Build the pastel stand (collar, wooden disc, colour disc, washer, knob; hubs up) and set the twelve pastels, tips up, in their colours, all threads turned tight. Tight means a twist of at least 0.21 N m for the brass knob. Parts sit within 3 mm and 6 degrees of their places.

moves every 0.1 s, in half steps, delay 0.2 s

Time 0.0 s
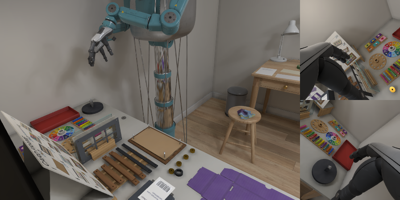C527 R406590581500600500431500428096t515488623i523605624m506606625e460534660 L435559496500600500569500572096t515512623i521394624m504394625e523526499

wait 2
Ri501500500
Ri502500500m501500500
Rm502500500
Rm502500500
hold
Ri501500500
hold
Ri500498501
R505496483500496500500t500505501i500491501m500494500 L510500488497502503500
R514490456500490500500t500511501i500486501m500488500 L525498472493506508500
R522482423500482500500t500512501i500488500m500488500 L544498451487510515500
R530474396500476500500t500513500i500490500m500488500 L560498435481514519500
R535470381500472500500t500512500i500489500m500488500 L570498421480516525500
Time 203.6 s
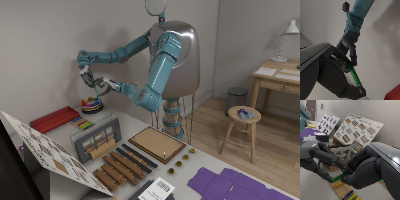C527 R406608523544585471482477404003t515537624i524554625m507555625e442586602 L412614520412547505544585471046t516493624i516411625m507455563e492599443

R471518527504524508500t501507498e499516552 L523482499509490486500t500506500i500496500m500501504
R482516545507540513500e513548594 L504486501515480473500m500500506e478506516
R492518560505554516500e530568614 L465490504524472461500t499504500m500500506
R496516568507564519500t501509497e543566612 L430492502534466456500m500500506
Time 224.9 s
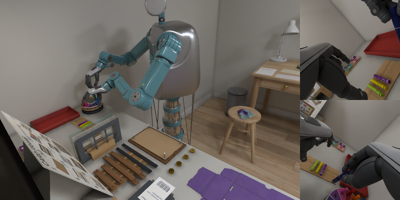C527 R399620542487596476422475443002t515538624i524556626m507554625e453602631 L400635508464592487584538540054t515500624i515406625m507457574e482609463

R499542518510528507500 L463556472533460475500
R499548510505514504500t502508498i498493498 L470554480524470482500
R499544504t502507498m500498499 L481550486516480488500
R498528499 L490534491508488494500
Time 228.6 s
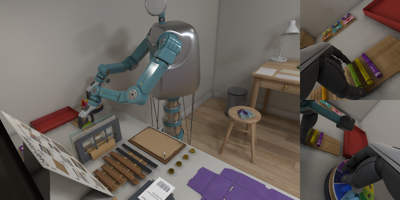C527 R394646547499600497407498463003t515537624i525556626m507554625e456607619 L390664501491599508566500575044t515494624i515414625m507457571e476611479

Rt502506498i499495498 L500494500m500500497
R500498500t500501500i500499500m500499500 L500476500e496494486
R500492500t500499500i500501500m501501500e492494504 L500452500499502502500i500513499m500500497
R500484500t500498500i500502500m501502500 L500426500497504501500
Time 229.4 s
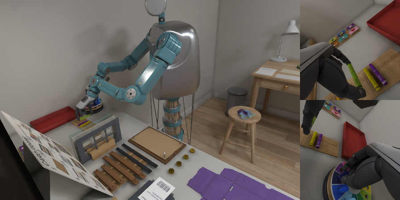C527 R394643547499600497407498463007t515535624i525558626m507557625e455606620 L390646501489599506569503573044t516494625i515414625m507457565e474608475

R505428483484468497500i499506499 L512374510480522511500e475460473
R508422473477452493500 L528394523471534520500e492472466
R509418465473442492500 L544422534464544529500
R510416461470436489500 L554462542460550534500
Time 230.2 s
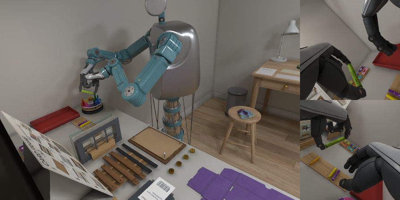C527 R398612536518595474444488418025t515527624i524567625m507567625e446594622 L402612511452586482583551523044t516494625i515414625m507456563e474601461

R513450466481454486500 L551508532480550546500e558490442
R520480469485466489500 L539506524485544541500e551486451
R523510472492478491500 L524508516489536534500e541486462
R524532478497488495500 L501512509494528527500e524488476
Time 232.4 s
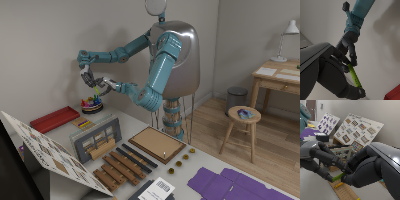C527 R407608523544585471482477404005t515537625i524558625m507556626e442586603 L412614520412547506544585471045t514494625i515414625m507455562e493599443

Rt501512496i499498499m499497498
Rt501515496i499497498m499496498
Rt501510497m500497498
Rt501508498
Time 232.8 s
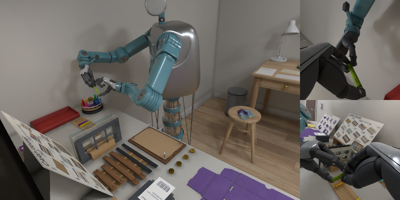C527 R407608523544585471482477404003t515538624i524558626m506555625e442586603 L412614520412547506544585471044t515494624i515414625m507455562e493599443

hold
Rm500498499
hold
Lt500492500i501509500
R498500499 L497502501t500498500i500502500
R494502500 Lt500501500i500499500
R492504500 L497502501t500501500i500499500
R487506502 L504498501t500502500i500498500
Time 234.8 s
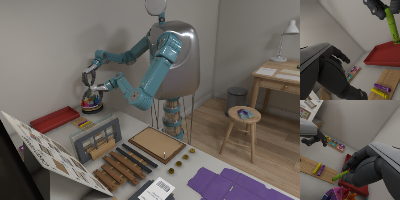C527 R393617549495595469420477444002t515539624i524558625m506555625e454601634 L400632512454588487583548529055t515501624i515406625m507457574e481607462

R481518561520566508500 L454558473539458476500
R483520554519558508500 L461556477533464481500
R488534538515544505500 L471554485523474486500
R490544524510528503500 L482546490513484491500
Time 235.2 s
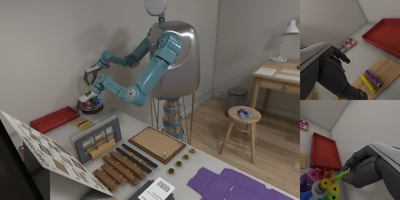C527 R388621564476596489404474486001t515540624i524558625m506554625e458607632 L390645507479598503575514565055t515501624i515406625m507456574e474608474

R494546513506514502500 L493526496506492495500
R499542504
R500524500
Rt502510497i498493497
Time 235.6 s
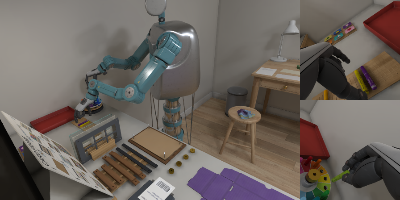C527 R386629570472596502404472506001t515540624i524558625m506554625e460610628 L386654505486598512565500576055t515501624i515406625m507456574e472608479

hold
hold
R504520501501500504500t501508498i498494498m500497499e506504508 L500512500500502500500
R508538502501500509500t501506498m500498499 L500522500
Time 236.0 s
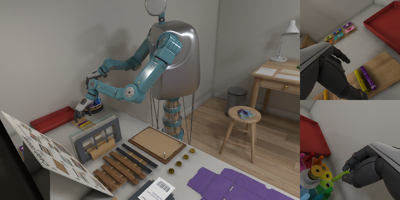C527 R386632570472596502404472507002t515539624i524558625m506554625e461611628 L386654505486598512565500576055t515501624i515406625m507456574e472608479

R506536502502500507500 L500526500500502500500
R502520501t501507498 L500524500
R504510499i499494498 L502524501
R504506499 L502522501
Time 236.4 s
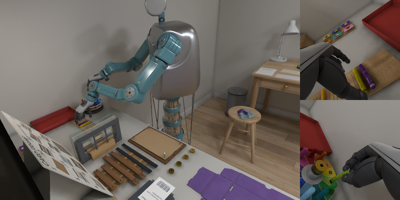C527 R387637571468595503405468506002t515539624i524558625m506554625e464612630 L386658505486598512566500575055t515501624i515406625m507456574e472609480

R494502500500500487500 L499516502
R483500501498500472500 L498514499
R475498501497500463500 L498512499e499496497
R475500501497500463500 L500512500
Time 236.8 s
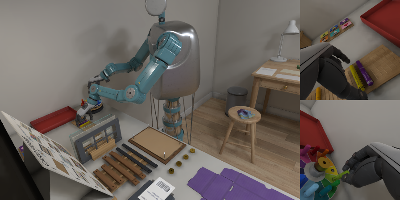C527 R387639571471596503405471506002t515539624i524558625m506554625e464612629 L386662505486598512566500575055t515501624i515406625m507456574e473610481

R483500501499500477500
R494498500
hold
hold
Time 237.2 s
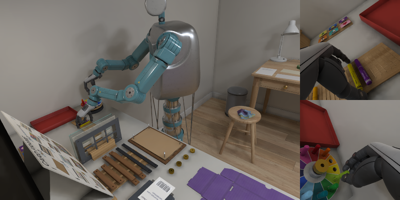C527 R383639571494600501400494507002t515539624i524558625m506554625e457607624 L386664505486598512566500575055t515501624i515406625m507456574e473609481

hold
R500508500501500498500 Lt500494500i500505500
R500516500
R500522500 Lt500494500i500505500
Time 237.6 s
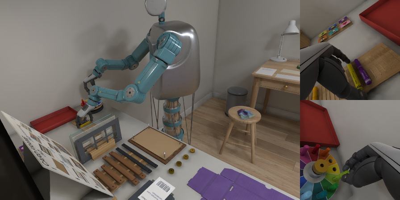C527 R383639571494600502400494507002t515539624i524558625m506554625e457607624 L386664505486598512566500575055t515501624i515406625m507456574e473609481

R500524500 Lt500495500i500505500
R498522499499500504500 Lt500495500i500505500
R496520501498500506500 Lt500499500i500501500
R496516501 Lt500494500i500505500m500500499
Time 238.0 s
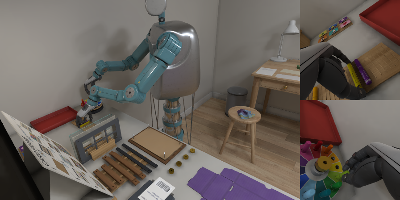C527 R383644571495600502400495507002t515539624i524558625m506554625e457608624 L386664505486598512566500575046t515494624i515412625m507456574e473609481

R498512499 Lt500490500i500510500m500500497
R498508499 Lt501487500i501512500
R500504500 Li501512500m500500497
Rt502508497i498494498 Lt501487500i501513500m500500497
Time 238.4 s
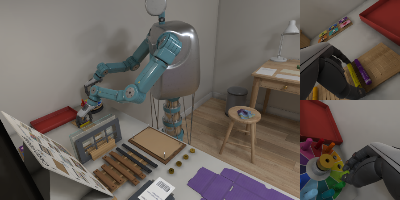C527 R383647571492600501401492507002t515539624i524558625m506554625e459609624 L386664505486598512566500575044t515493624i515413625m507456572e473609481

Rt502510497i498493498 Lm500500497
Rt502511496i498492497m500497499 Lm500500497
R500502500t501505499i499496499m500499500 L500488500
R500498500t500499500i501500500m500499500 L500468500m500500497
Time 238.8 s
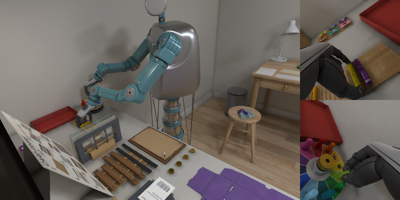C527 R383647571492600501401492507002t515539624i524558625m506554625e459609624 L386664505486598512566500575044t515493624i515413625m507456569e473609481

R500492500i500501500m500501500 L501444498499502502500
R500482500t500498500i500502500m500502500 L500422500497506503500m500500497
R500470500t500498500i499502500m500503500 L500400500493508502500
R500458500t500497500i500503500m500503500e487486507 L500382500491508501500m500499498e478468476
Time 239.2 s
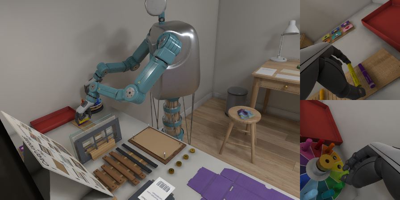C527 R383646571492600501401492507005t515537624i524560625m506555625e459609624 L386656505485598512567501574044t515493624i515413625m507456566e473609479

R502448492496490501500t500491500i500508500m500510500e486484512 L501372503488512505500e474462475
R510440476489472501500i500507500e488484519 L506368506485516508500e474462477
R519434458484454499500i500503500m500507500e490486526 L519378514477524514500e483468474
R526432443479440500500t500497500e488482526 L537398522466536521500
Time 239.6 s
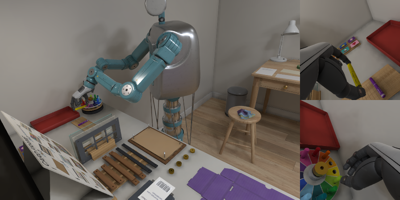C527 R383636569492600498400492502017t515532624i524565625m506562625e457607625 L386631505482598506572509568044t515493624i515413625m507455563e469603474

R528434435475432499500 L554434529460546529500
R528434431474428496500 L565472535458550535500
R528432431475426494500 L569498536460550540500
R526432430475426492500 L569506534464550543500
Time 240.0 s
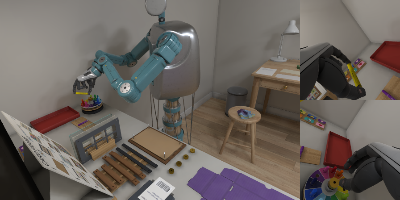C527 R388622557497598481409490461024t515527624i524567625m506566625e454603630 L394612509464593490583537541044t515493624i515413625m507455563e469598466

R524434430476428489500 L568508531469552545500
R522436429478430485500 L565508528475550547500e566496435
R523440432480432483500 L556508523480546546500e559490443
R522446436484438485500 L541508517483540541500
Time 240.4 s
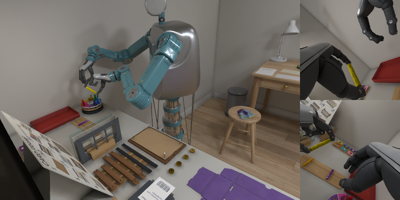C527 R394608542517593468439485422024t515527624i524567625m506566625e447595626 L408612516433573488573568499044t515493624i515413625m507455563e480601454

R526466443485448487500 L520510510488534532500
R529488448488460490500 L496514505493524523500
R529514461494474494500 L487512502498516514500
R527534475497488497500 L490506499
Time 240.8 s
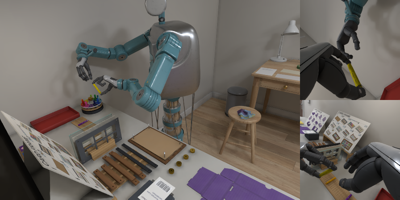C527 R400599529540586469474479406024t515527624i524567625m506566625e440583609 L414613520414551502549583474044t515493624i515413625m507455563e491599444

R524544484 L496502499499502502500
R518538489
R511526491
R506512495
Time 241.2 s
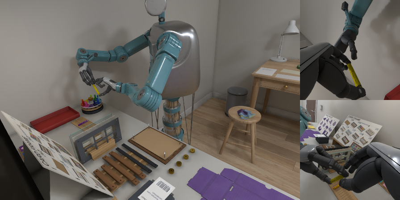C527 R406605524544585471482477404024t515527624i524567625m506566625e441584603 L412614520412547506543585471044t515493624i515413625m507455563e492598443

hold
hold
R499500502
Rt500504500i500497500m500498500
Rt500506500i500495500m500495500
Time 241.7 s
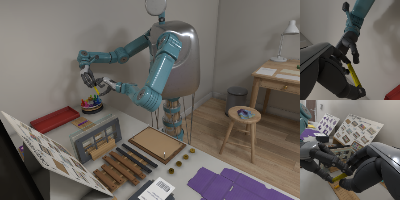C527 R407608523544585471482477404024t515527624i524567625m506566625e442586603 L412614520412547506544585471044t515493624i515413625m507455563e492598443

Ri500495500
Rt500505500i500495500m500495500
Rt500504500i500495500m500495500
Rt500504500i500494500m500495500
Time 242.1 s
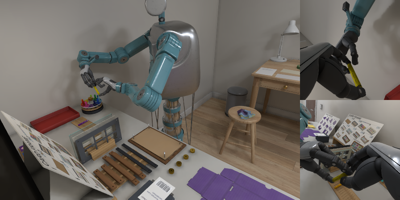C527 R407608523544585471481477404014t515533624i524562626m506562625e442587603 L412614520412547506544585471044t515493624i515413625m507455563e492598443

Rt500505500i500494500m500495500
Rt500505500m500495500
Rt500502499i499498499m500499499
Rt500506497i499496498m500498498
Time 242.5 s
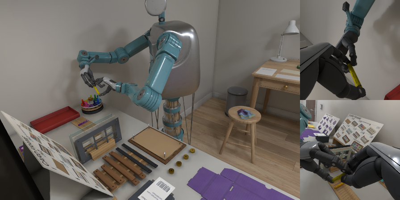C527 R407608523544585471481477404005t515536625i525557626m507557626e442587603 L412614520412547506544585471044t516493624i515413625m507455563e492598443

Rt501511496i498494498m499496498
Rt501512496i498493498m499495498
hold
hold
R497502501i499493497 L498500499t499490500i500510500
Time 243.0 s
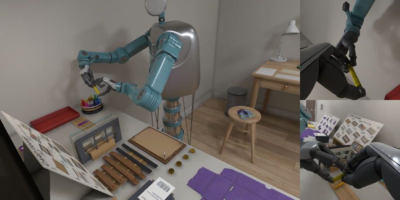C527 R407608523544585471481477404003t515538624i524556626m506556625e442587603 L412614520412547506544585471044t516493625i515413625m507455563e492598443

R494504500 L496502501t500497500i500503500
R492504500 Lt500501500i500499500
R489504501 L504498499t500501500i500499500
R478512504501502503500 L521490498t500502500i500498500
R466518508501508503500e491482501 L533486494501496496500t500502500i500498500
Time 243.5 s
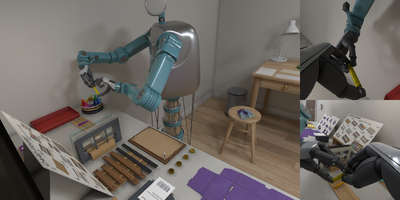C527 R406608523544585471481477404002t515538624i525556625m506555625e442586602 L411614520412547506544585471046t516494624i515412625m507455563e492598443

R463520526504526508500e499514546 L524502482503480484500t500505500i500495500m500500502
R467518546507544513500e512548590 L505522470505464470500t500505500m500501505
R474518563509558518500e527566611 L488542463507452458500i500497500m500500506
R474518570511568520500e538564606 L483554455508446452500m500500506e470526543
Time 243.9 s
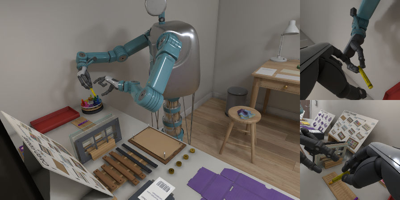C527 R400611525540586469474478406002t515538624i525555625m506555625e441585605 L416613518414551501549583475050t516497625i515409625m507455564e494598442

R474518570511572520500e541554590 L480560448512442449500m500500505e466524548
R475514568511574520500e540542567 L477560447515442450500m500501504e466522550
R473514567515574519500e536536540 L475562446521442452500m500501503e470522549
R471516566518574516500 L473562444525442453500e474516544
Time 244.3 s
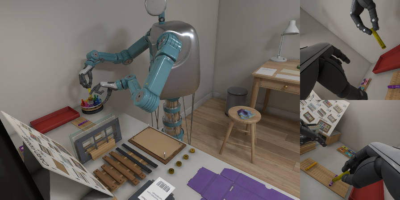C527 R393616539511593464437479425002t515538624i525555625m506555625e448597626 L414624508439576478578563503054t515500625i515406625m507456571e489603450

R467516565519574512500 L476562442530442457500e477512539
R468516563520572510500 L478560443531444461500e479510533
R472518556520568508500 L480558450528450469500e482508530
R475522549519560508500 L482556457525458474500
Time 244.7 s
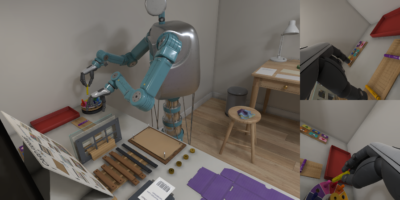C527 R386619554484596477410476464002t515538624i525555625m506555625e455604630 L410638496479595476584530546054t515500625i515406625m507457574e483607459

R480532538515544505500 L487554467519470481500
R488544526511530504500 L494548479512480487500
R494548513506516502500 L497530491
R499542504
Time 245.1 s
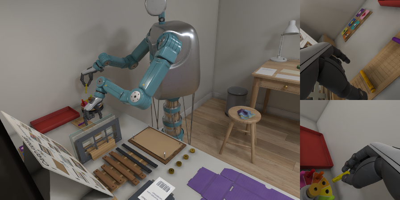C527 R381624565473596497404473501002t515538624i525555625m506555625e456607625 L408650487505599491568503573054t515500625i515406625m507457574e480608465

R500526500
hold
hold
hold
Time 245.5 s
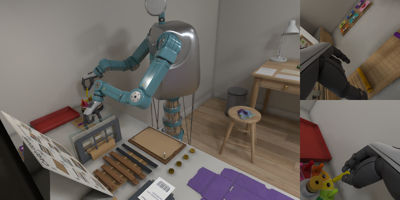C527 R380632567472596502404472507002t515538624i525555625m506555625e458609623 L407654486508600494565500576054t515500625i515406625m507457574e480609466

R502518501501500503500 L500510500
R503536503501500504500 L502520501500502500500
R501536503501500504500 L502526501
R501520503 L500524500500502500500
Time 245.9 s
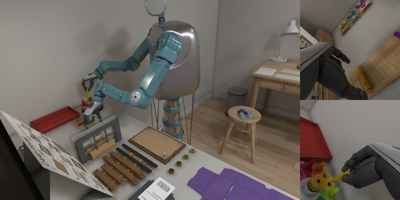C527 R380635567471596502404471506002t515538624i525555625m506555625e459610623 L407656486508599493566500576054t515500625i515406625m507457574e480609466

R503510499t503511496i498492497 L500522500
R504506499499500497500 L500520500
R496502501498500487500 L501518503
R483500501498500472500 L499516502
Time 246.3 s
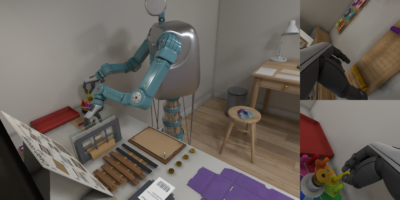C527 R380639567470595502405470507001t515539624i525555625m506555625e461611624 L407660486508599493566500575054t515500625i515406625m507457574e481610467

R475500501499500464500 L500512500
R475500501499500464500e458460474 L499510497
R483500501499500477500
L500502500
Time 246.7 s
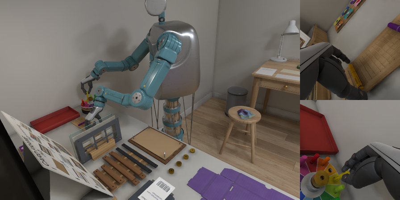C527 R378639567489599501401489507001t515539624i525555625m506555625e457608620 L407664487508599493567500575054t515500625i515406625m507457574e482611468

hold
hold
R500500500500500500500
R500504500 Lt500496500i500505500
R500510500501500498500
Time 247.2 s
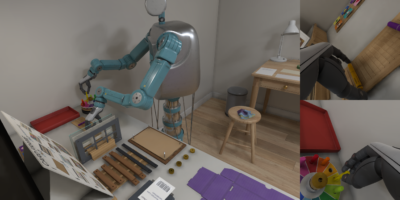C527 R376639567496600500400496507001t515539624i525555625m506555625e453604618 L407664486507600493567500575054t515500625i515406625m507457574e482611468

R500518500 Lt500496500i500505500
R500522500 Lt500496500i500505500
R500524500497500501500 Lt500496500i500505500
R497522501497500503500 Lt500496500i500505500
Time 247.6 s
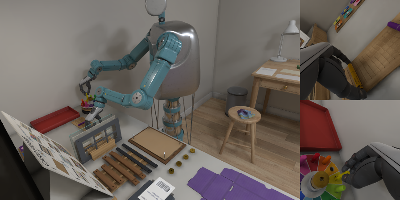C527 R376642567497600501400497507001t515539624i525555625m506555625e453604618 L407664486507600493567500575048t516496625i515411625m507457574e482611468

R495518503496500505500 Lt500497500i500503500
R497516501 Lt500493500i501507500m500500498
R498512499 Lt500488500i501512500m500500497
Lm500500497
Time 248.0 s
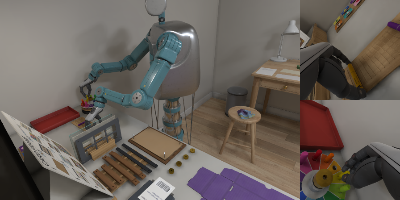C527 R376646567495600498400495507001t515539624i525555625m506555625e455606618 L407664486507600493567500575046t516495624i515413625m507457574e482611468

Lt500487500i500513500m500500497
R500502500t503510497i497491497 Lm500500497
Lt501487500m500500497
Rt502507498i498493498m500498499 L500496500m500500497
R500498500t501503499i500498499m500499500 L500478500
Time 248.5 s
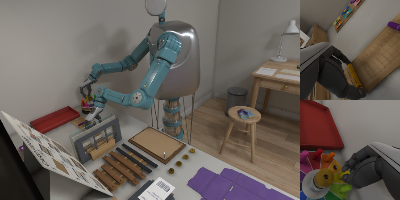C527 R376647567495600498400495507001t515539624i525555625m506555624e455606618 L407664486507600493567500575044t515494624i515414626m507456570e482611468

R500494500t500500499i500501500m500501500 L499458504497504501500m500500497
R500486500t500499500i500501500m500502500 L503442518489518509500e500488479
R500478500t500498500i500502500m500502500 L510434535481532521500m500500497e508490473
R500466500t500498500i500502499m500503500 L516430549472544529500e516492469
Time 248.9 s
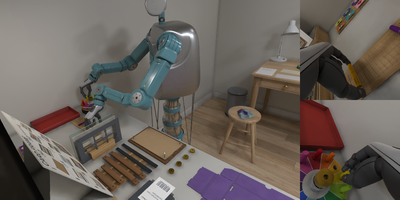C527 R376646567495600498400495507003t515538624i525556626m506555625e455606618 L407660487507600493567501574044t515494625i515414626m507456566e482611467

R501458498498498499500t500494500i500507499m500506500 L518430558469552534500e516492469
R508448488494486498500t500491500i499510499m500510500 L519428560469556539500m500499499
R516444476492472500500i499507500m501508500 L520430558472558544500
R526440462485456502500m501504501 L520430556475558547500
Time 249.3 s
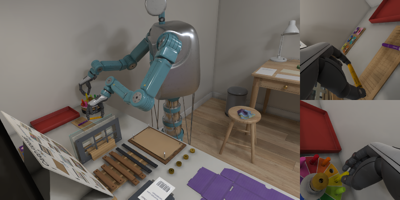C527 R376640567495600498400495506009t515535624i525559625m506559625e454605619 L409645495483596476583527549044t515494625i515414626m507456563e484609461

R531440453480444502500 L518430556479558548500
R535440446477436499500 L517432553485556548500e520472454
R534438444477434499500t500500501 L514438548490552547500e519470453
R535438442476434497500 L510446541491548541500
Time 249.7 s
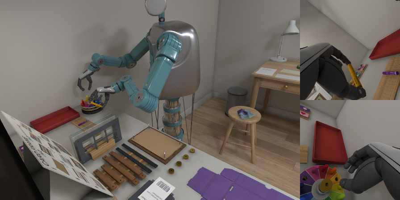C527 R381628560496599487403493478024t515527624i524567625m507566625e453603624 L412629507443578476580560506044t515494625i515414626m507455563e489606452

R533438441477434493500 L506456535493542536500
R533440441478434491500 L496470528496532528500
R533440441480434490500 L490482520497524522500
R533444441481438488500 L491490510498514512500
